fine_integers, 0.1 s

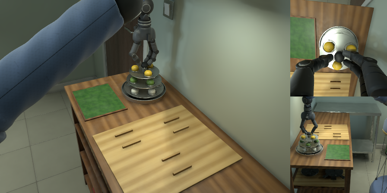R 954 -19 179, 1 0 -100, 95 -32 1, 27, tips 0 -27 175, 15 21 178, -15 25 179. Base. Camera 160 -738 710, 62 54 -57, 68 -74 3
95445,-1925,17900,25417,18306,119,2719,0,-2660,17524,1517,2086,17774,-1517,2533,17865,0,0,0

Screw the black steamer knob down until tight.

95425,-1907,17884,25404,18339,111,3716,0,-2977,17610,1517,3134,17764,-1517,3005,17779,1,-4,1
